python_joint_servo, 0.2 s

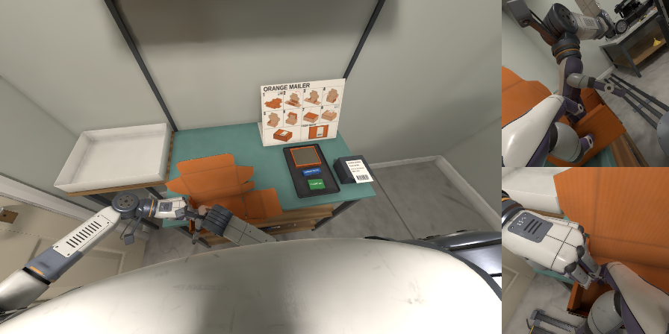R joints 1 -1 -56 102 -3 -72 73, 303 173 898, -30 52 -80, 93 -2 -36, 96, tips 15 -11 123, 21 103 125, 4 105 125, -12 105 122, -28 104 103. L joints 4 55 -38 99 113 -56 -95, 340 194 901, -2 -37 -93, 4 93 -37, 5, tips 16 -38 122, 24 -59 124, 7 -58 123, -10 -43 56, -22 -42 51. Torso joints 870. Base. Head -9 57. Camera 118 -11 1568, 53 -8 -84, -15 -99 0
right.servo_j([0.009, -0.025, -0.980, 1.776, -0.055, -1.265, 1.271])
right.gripper.move(0.096)
right.move_thumb(0.015, -0.011, 0.123)
right.move_index(0.021, 0.103, 0.125)
right.move_middle(0.004, 0.105, 0.125)
right.move_ring(-0.012, 0.105, 0.122)
right.move_little(-0.028, 0.104, 0.103)
left.servo_j([0.072, 0.965, -0.657, 1.727, 1.970, -0.985, -1.651])
left.gripper.move(0.005)
left.move_thumb(0.016, -0.038, 0.122)
left.move_index(0.024, -0.059, 0.124)
left.move_middle(0.007, -0.058, 0.123)
left.move_ring(-0.010, -0.043, 0.056)
left.move_little(-0.022, -0.042, 0.051)
torso.move(0.870)
base.move(0.000, 0.000, 0.000)
head.move(-0.151, 1.001)

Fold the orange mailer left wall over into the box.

right.servo_j([0.016, -0.032, -0.989, 1.760, -0.026, -1.245, 1.251])
right.gripper.move(0.086)
right.move_index(0.029, 0.090, 0.128)
right.move_middle(0.004, 0.106, 0.125)
right.move_ring(-0.014, 0.110, 0.121)
right.move_little(-0.028, 0.103, 0.103)
left.servo_j([0.070, 0.958, -0.657, 1.728, 1.972, -0.980, -1.658])
left.gripper.move(0.000)
left.move_thumb(0.017, -0.065, 0.109)
left.move_index(0.021, -0.045, 0.118)
left.move_middle(0.006, -0.053, 0.120)
left.move_ring(-0.010, -0.043, 0.057)
head.move(-0.150, 1.000)
